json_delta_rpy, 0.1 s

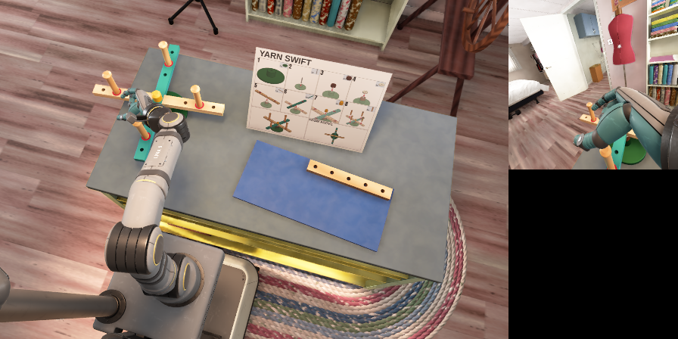R 435 249 324, -21 84 -51, 97 25 0, 35, tips 13 7 104, 13 72 105, 5 36 62. Base. Camera 44 -230 1184, 34 10 -94, 27 -96 0

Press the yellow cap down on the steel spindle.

{"arm": {"position": {"x": -3.8, "y": -2.0, "z": 3.0}, "rotation": {"roll": -0.8, "pitch": -0.3, "yaw": 0.0}}}
